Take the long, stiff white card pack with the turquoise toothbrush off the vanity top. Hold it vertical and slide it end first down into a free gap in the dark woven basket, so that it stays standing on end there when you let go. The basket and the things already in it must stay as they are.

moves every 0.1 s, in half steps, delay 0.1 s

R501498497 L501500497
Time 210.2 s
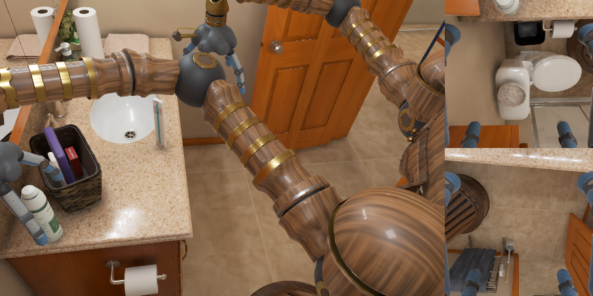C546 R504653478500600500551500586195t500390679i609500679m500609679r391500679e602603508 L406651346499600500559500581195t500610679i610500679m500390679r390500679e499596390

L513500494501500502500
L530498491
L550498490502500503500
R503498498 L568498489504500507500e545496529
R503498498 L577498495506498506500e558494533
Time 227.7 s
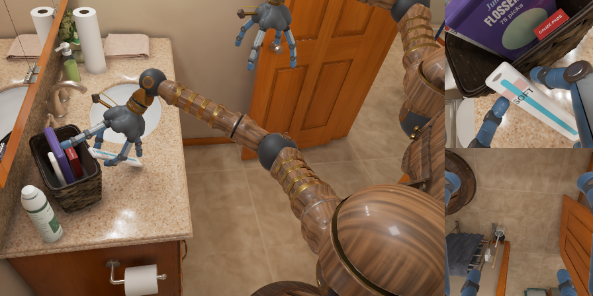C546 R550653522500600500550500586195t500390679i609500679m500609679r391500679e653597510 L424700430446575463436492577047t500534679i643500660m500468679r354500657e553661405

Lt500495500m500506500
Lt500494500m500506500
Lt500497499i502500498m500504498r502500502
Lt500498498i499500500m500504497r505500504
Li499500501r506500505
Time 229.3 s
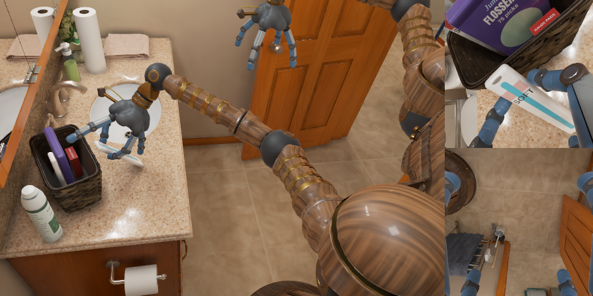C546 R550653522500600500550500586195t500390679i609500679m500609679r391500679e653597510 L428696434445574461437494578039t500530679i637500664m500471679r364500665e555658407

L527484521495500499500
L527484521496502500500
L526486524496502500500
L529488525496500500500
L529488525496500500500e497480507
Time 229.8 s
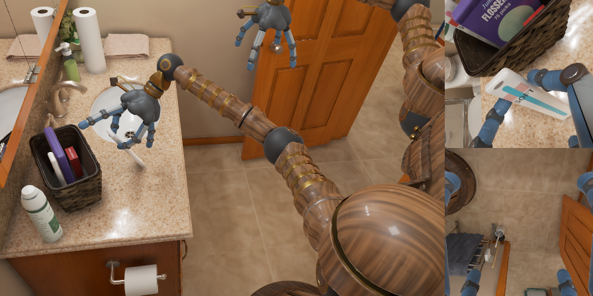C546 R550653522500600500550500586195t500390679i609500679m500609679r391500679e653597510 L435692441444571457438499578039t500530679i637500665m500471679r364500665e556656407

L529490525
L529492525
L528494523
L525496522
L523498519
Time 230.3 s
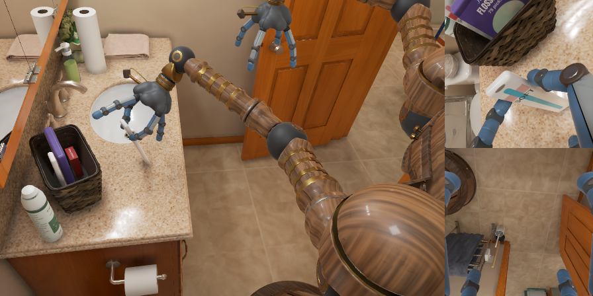C546 R550653522500600500551500586195t500390679i609500679m500609679r391500679e653597510 L443690449444570456438500579039t500530679i637500665m500471679r364500665e558653409

L517498513
L509496504
hold
hold
hold
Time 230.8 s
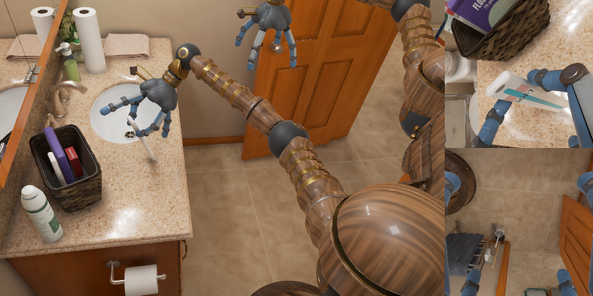C546 R550653522500600500550500586195t500390679i609500679m500609679r391500679e653597510 L446690452444570456438500578039t500530679i637500665m500471679r364500665e559652409

L503502498
L505506501
L513502506502502499500
L520498509
L523496512502502499500e503488505
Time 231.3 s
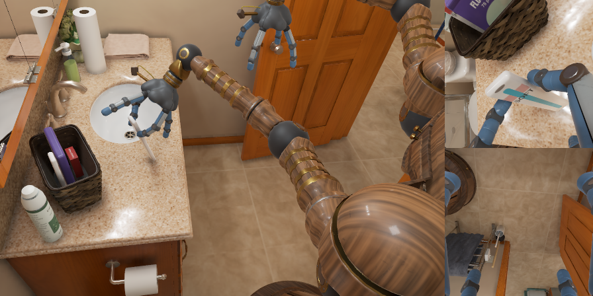C546 R550653522500600500550500586195t500390679i609500679m500609679r391500679e653597510 L448691454444571457439500579039t500530679i637500665m500471679r364500665e560653409

L522496513e503484505
L522496513499502498500
L522496513499504498500
L521496511
L520498509502502499500
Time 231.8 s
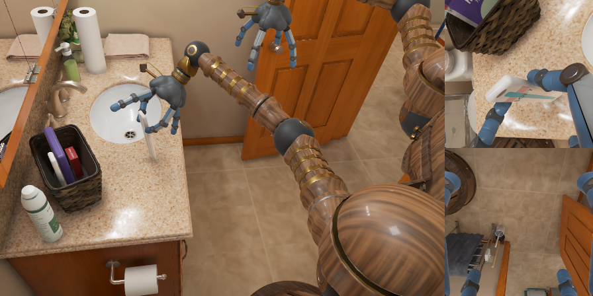C546 R550653522500600500550500586195t500390679i609500679m500609679r391500679e653597510 L454690458444571458441500580039t500530679i637500665m500471679r364500665e563651410

L512498504
L504498500
hold
hold
L500478496t500495498m499508497
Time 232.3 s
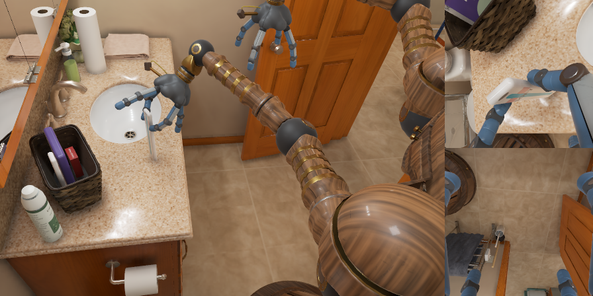C546 R550653522500600500551500586195t500390679i609500679m500609679r391500679e653597510 L456690460444572459441500581039t500530679i637500665m500471679r364500665e564650410

L498454492t500490496i495500504m499514494r503500503
L494432490t500487494i492500505m500518491r506500504
L489420486i492500505r508500505e490458511
L480418475i492500505m501518491r508500505e489460509
L471422464i492500505r508500505e487468506
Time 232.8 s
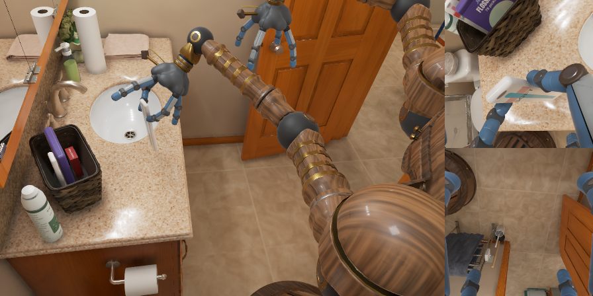C546 R550653522500600500551500586195t500390679i609500679m500609679r391500679e653597510 L453675458444572459441500581036t500529678i629500670m500473679r370500669e564643412

L461430451499500503500i491500505r508500504e486480504
L455436441i492500504m500518491r509500504e485486502
L452440436498500501500i494500503r508500504e482484501
L449438435e475482501
L449440435498500501500e473478502
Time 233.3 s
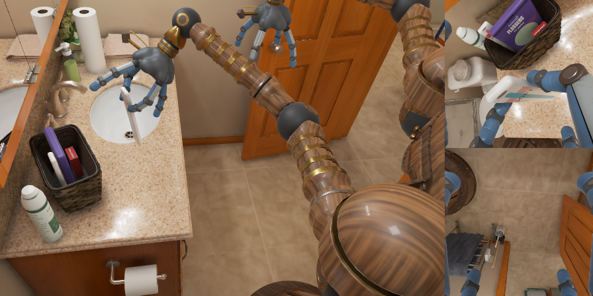C546 R550653522500600500550500586195t500390679i609500679m500609679r391500679e653597510 L442656444443572459442500581036t500529678i618500676m500473679r383500676e561638413

L448444438499502503500i498500501e473480502
L449456442e468486501
L446468446e460490499
L444480450498500501500e454492498
L442490451e456494497
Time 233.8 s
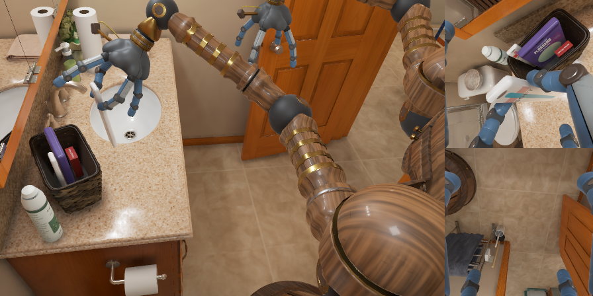C546 R550653522500600500550500586195t500390679i609500679m500609679r391500679e653597510 L427645428442571460443500582036t500529678i616500677m500473679r384500677e553634413

L440498452e459496494
L442500455e456496494
L454498463
L466500471
L482500483
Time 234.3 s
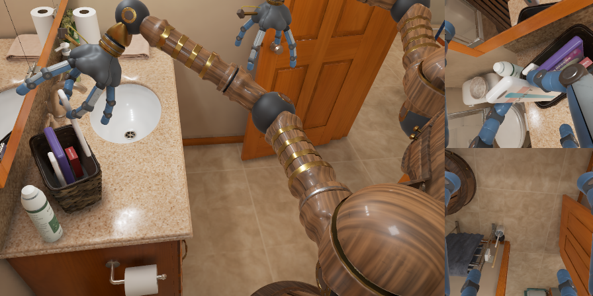C546 R550653522500600500550500586195t500390679i609500679m500609679r391500679e653597510 L412644417442571459442500582036t500529678i616500677m500473679r384500677e543633411

L496498493
hold
hold
hold
hold
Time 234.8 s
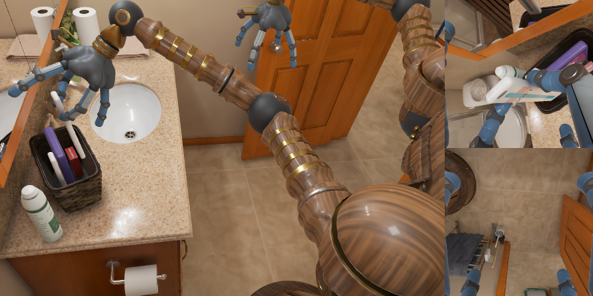C546 R550653522500600500551500586195t500390679i609500679m500609679r391500679e653597510 L411644416442571459443500582036t500529678i616500677m500473679r384500677e543633411

L500518496497500507500
L501538495495500510500
L502554496495500508500e512548493
L501564497496500505500e509542492
L500576496
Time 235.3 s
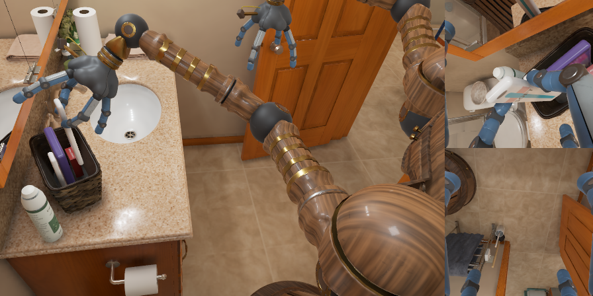C546 R550653522500600500550500586195t500390679i609500679m500609679r391500679e653597510 L410653416439566457443500582036t500529678i616500677m500473679r384500677e546643410

L502582496
L501586497
L501584497e502540487
L502576496
L503562498
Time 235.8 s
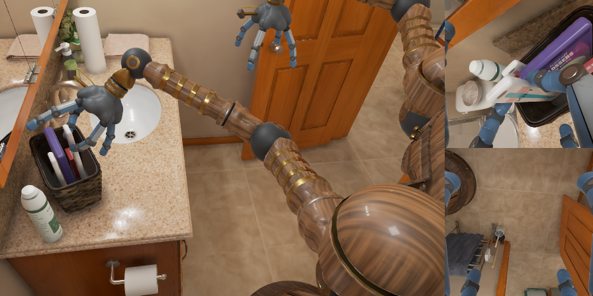C546 R550653522500600500550500586195t500390679i609500679m500609679r391500679e653597510 L410677416438565456442500582036t500529678i616500677m500473679r384500677e548656406

L501548495
L500532496
L501524497
L501520497
L500512496
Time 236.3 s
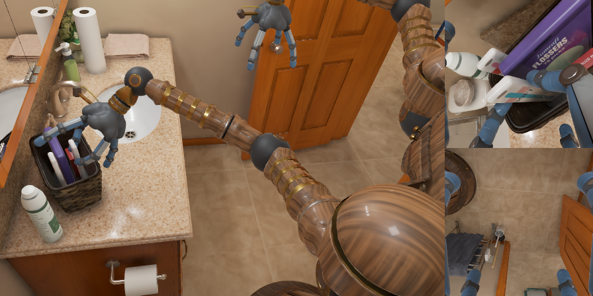C546 R550653522500600500550500586195t500390679i609500679m500609679r391500679e653597510 L411688416438565456442500582036t500529678i616500677m500473679r384500677e548662404

hold
hold
Lt500494497m500509496
Lt500501500m500501500
Lm500499500
Lt500501500m500498500
